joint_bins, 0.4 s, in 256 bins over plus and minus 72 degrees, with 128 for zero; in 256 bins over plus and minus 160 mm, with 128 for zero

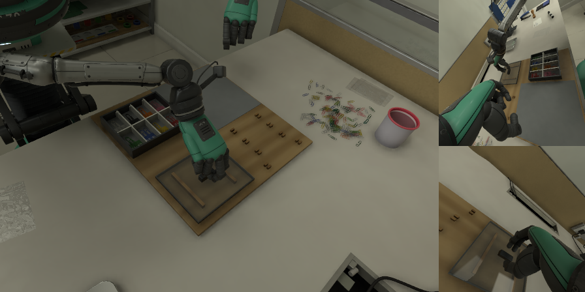R joints 97 -16 -94 50 -127 70 -109, 607 194 59, -1 0 -100, 100 5 -1, 25, tips 15 27 124, 24 68 125, 6 67 125, -10 41 66, -22 39 60. L joints -15 67 53 113 104 -90 -40, 397 416 182, 0 0 -100, -64 77 0, 16, tips 17 -25 106, 17 -69 108, 7 -43 74, -10 -40 66, -21 -39 59. Torso joints 162. Camera 892 -104 609, -43 49 -75, 64 76 13

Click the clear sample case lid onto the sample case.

126 127 126 126 127 125 129 37 128 132 128 128 124 128 128 124 128 128 128 128 128 128 128 128 128 128 128 128 128 128 44 128 128 128 128 128 128 128 128 128 128 128 128 128 128 128 128
